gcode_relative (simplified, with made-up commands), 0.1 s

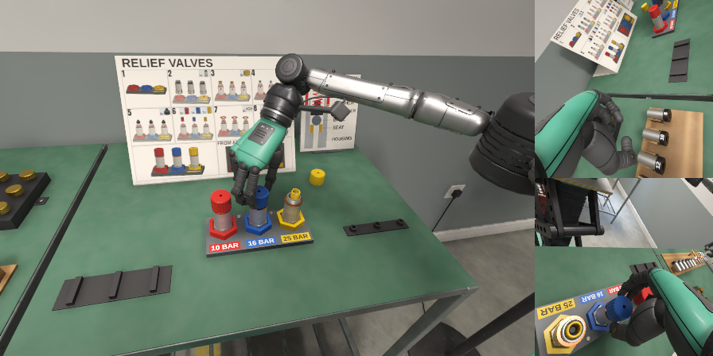R 489 -170 101, 0 1 -100, -51 86 1, 41, tips 15 19 124, 24 75 125, 6 75 125, -10 40 66, -21 39 60. L 521 361 152, 0 0 -100, -51 86 0, 13, tips 17 -27 107, 17 -67 108, 6 -43 74, -10 -41 66, -22 -40 59. Base. Head -22 31. Camera 150 -34 434, 71 -32 -63, -37 -93 6

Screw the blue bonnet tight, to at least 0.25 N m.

T1 G91 G1 X-0.2 Y0.5 Z0.2 A0.1 B-0.2 C11.4 S40.4
